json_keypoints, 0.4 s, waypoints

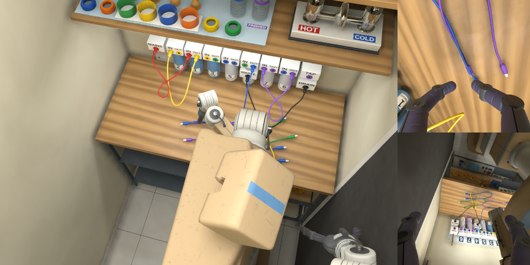R 297 37 536, -10 47 -87, -98 -21 0, 126, tips 0 -74 146, 0 74 147. L -214 530 135, -18 21 -96, -19 -97 -17, 23, tips 0 20 146, 0 -20 146. Base. Camera 46 -233 1622, -16 41 -90, 97 24 -6
{"right": {"points": [309.2, -19.6, 641.1, 368.7, 52.5, 536.2, 225.8, 22.2, 536.0], "thumb": [0.0, -74.5, 146.1], "index": [0.0, 73.7, 146.7]}, "left": {"points": [-191.6, 504.6, 250.5, -217.9, 508.8, 131.5, -209.6, 550.3, 138.9], "thumb": [0.0, 20.0, 146.0], "index": [0.0, -19.6, 146.3]}, "base": [0.0, 0.0, 0.000]}

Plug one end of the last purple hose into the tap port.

{"right": {"points": [308.6, -20.0, 641.2, 368.1, 52.1, 536.3, 225.2, 21.9, 536.1], "thumb": [0.0, -74.4, 146.1]}, "left": {"points": [-249.5, 456.8, 200.1, -258.2, 434.5, 80.6, -268.2, 476.6, 81.3], "thumb": [0.0, 19.7, 146.1], "index": [0.0, -19.7, 146.2]}}
